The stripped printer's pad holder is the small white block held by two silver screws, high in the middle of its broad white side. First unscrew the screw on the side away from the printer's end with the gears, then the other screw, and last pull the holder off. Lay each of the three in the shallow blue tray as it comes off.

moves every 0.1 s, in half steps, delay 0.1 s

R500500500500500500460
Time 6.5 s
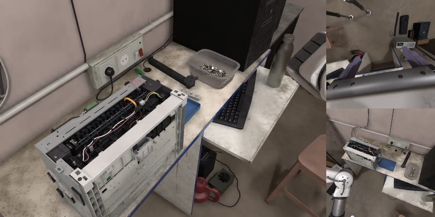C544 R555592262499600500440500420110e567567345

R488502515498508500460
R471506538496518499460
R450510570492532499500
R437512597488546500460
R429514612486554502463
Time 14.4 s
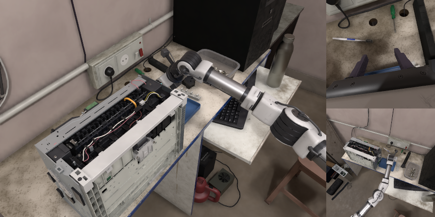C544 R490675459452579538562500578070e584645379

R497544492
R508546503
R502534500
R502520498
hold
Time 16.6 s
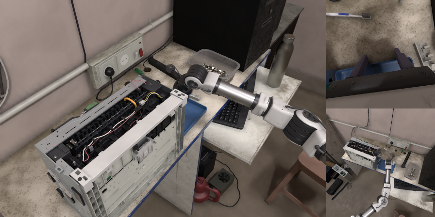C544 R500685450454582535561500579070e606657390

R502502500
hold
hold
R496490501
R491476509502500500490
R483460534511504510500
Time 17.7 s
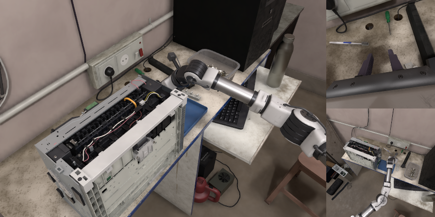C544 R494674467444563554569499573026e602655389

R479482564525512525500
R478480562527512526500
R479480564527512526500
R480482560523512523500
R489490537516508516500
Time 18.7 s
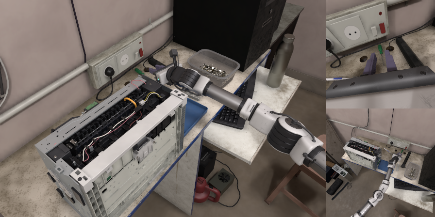C544 R488669485440532573577500563024e591657384

R500506500e500508500
R500518500e500522500
R500536500e500538500
R500546500e500546500
R500546500e500544500
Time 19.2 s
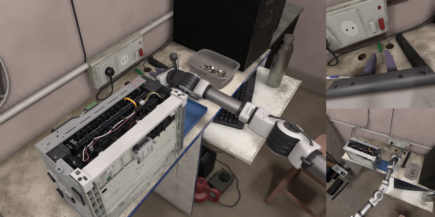C544 R488676485440532573578500563024e591664384

R500536500e500538500
R500520500e500524500
hold
hold
hold
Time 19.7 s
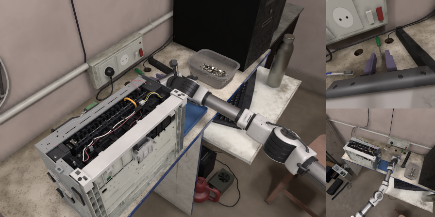C544 R488680485440532573577500563024e591669384

hold
R491502507500500500492
R484504512502500500500
R485510510
R495516509
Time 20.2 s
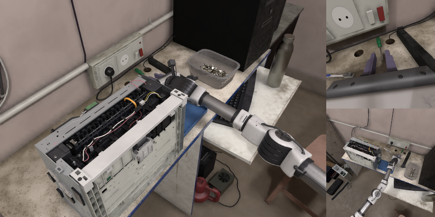C544 R485682487440532573577500563016e583667378

R497514504
R500514502e480498483
Re489500490
R500504500500500500500
hold
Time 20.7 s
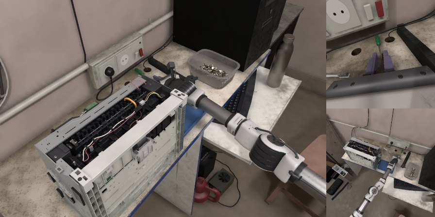C544 R485685487440531573577500563016e578666374

hold
R500504500
R500506500
hold
hold
hold
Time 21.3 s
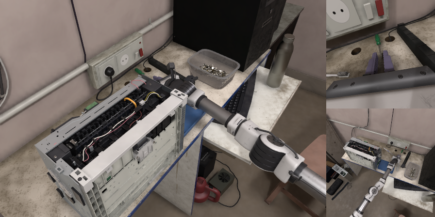C544 R485685487440532573577500563016e578666374

R500504500
R500506500
hold
hold
R500502502
R500500502
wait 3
R500500502502500500491
hold
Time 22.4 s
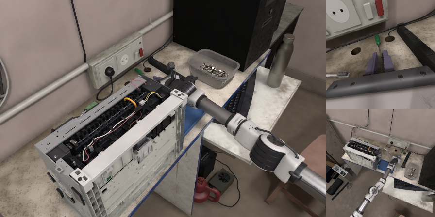C544 R485685487440532573577500563016e578667374

hold
hold
R500500500500500500497
hold
hold
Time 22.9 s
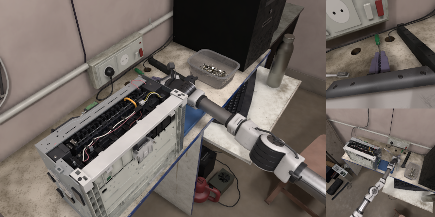C544 R485685487440531574577500563003e578666374

R500498500500500502504e515506512
R500498498e533514527
R504500497500500500500
R505500493
R507500491500500500497
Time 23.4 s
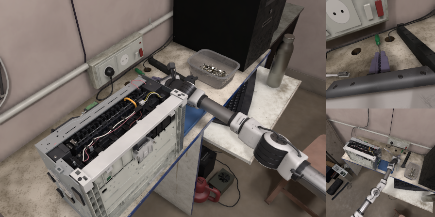C544 R486685487440531574577500563004e585669380

R509502491498500500500
R510504489496500497500
R510502487495500495509
R510500487493500495500
R507500491495500495500
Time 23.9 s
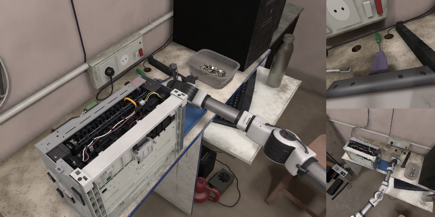C544 R488685484441535573578500563000e593671384

hold
hold
R500500500500500500512
R500498500
hold
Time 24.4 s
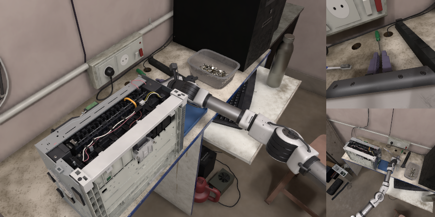C544 R489685483441537572578500563015e594670385

R498498502
R493498509504500503500
R488496517505498505500
R485498518507498505500
R488498515505500505500
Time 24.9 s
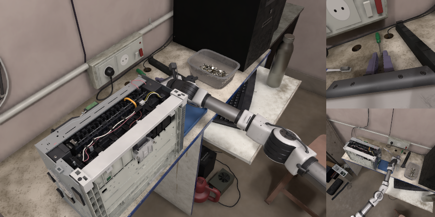C544 R487684485440534573577500564015e588669382

R490500511503500504500
R495502509
R497504504
hold
hold
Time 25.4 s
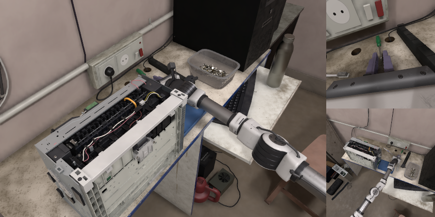C544 R485685487439531573577500564015e580668376

R502500502500502498486e487494490
Re485494488
R500500502500500500500
hold
R500500500
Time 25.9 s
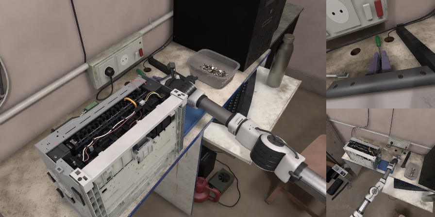C544 R486685488440531574577500563004e579667375

hold
R502498500e520502517
R503498496e542512530
R507500493e553516539
R508502489
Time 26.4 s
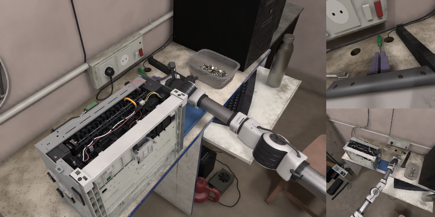C544 R486685487440531574577500563004e585669380

R510502489498500498500
R510502487496500497500
R510502489493500495500
R510504489493500495500
R507502491493500493500
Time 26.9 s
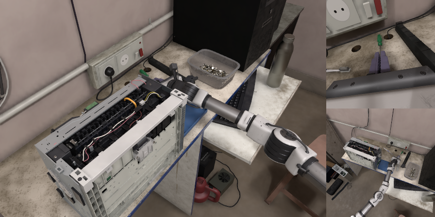C544 R488685484441535573577500563004e593670384

R505502493493500495500
R503500496
hold
hold
hold
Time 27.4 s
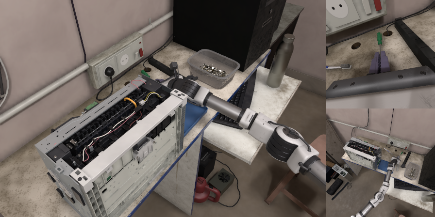C544 R490685483442539571577501563004e594670385

R500500500500500500510
hold
hold
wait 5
R498502502500500498500
R495502505497500496500
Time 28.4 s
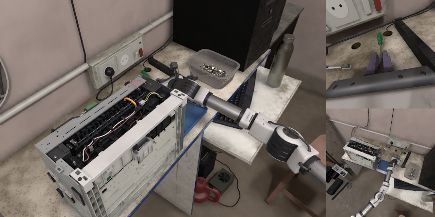C544 R489685483442539571577500563014e593669385

R493502509495500495500
R492502511495500495500
R493506507
R496508501
R502510502
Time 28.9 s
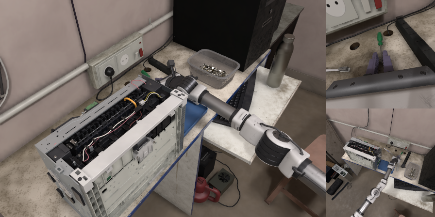C544 R488687485443544570577500563014e582666378

hold
hold
R500504502498500500486
R500500502
R500500500
